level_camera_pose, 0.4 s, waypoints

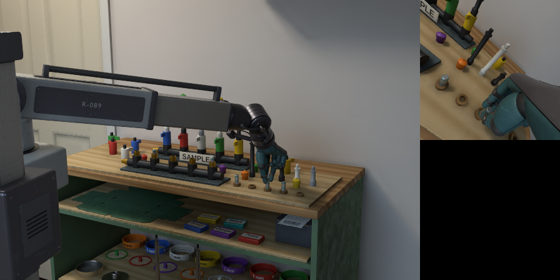R 165 495 1604, 0 100 0, 49 0 87, 5, tips 15 37 121, 23 55 121, 6 57 122, -8 28 66, -17 31 57. Base. Camera 1384, 0 23 97, 100 1 0
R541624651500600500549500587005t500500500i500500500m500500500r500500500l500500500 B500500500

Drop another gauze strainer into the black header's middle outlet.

R535614655500600500549500587000t500506498i499497499m500496498r500501498l500500501
